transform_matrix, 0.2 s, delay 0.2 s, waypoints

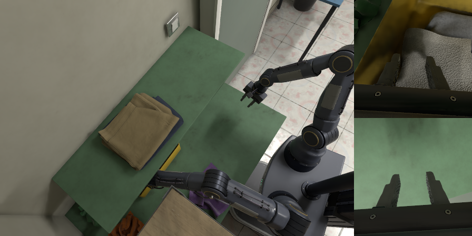R 410 -298 903, 24 21 -95, 94 -31 17, 40. L 786 330 849, 68 16 -72, 13 -99 -9, 39. Base. Camera 374 346 2070, 26 -31 -91, -88 -47 -10
right matrix: 0.258 0.936 0.241 0.410 0.928 -0.309 0.207 -0.298 0.268 0.170 -0.948 0.903; gripper: 0.040
left matrix: 0.725 0.135 0.675 0.786 0.034 -0.987 0.160 0.330 0.688 -0.093 -0.720 0.849; gripper: 0.039
base: 0.000 0.000 0.000

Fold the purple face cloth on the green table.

right matrix: 0.250 0.938 0.241 0.410 0.930 -0.301 0.209 -0.299 0.269 0.172 -0.948 0.903
left matrix: 0.698 0.163 0.697 0.785 0.060 -0.984 0.170 0.330 0.713 -0.077 -0.697 0.857; gripper: 0.042
